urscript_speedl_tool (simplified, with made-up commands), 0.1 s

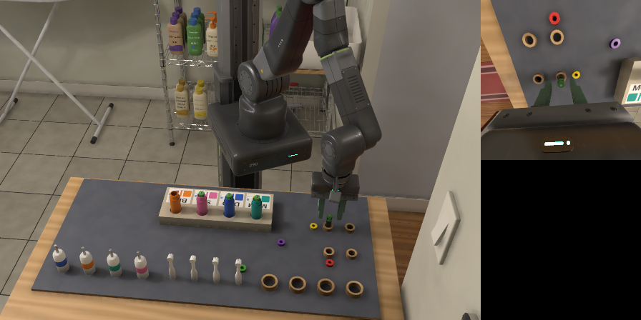R 221 963 908, 0 100 1, -99 0 10, 36. Base. Camera 1026, 0 65 76, 100 0 0

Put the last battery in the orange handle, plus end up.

speedl(in_tool([0.000, 0.000, 0.000, 0.00, 0.04, 0.00]), a=5)
rq_move(171)
set_base([0.000, 0.000, 0.00])
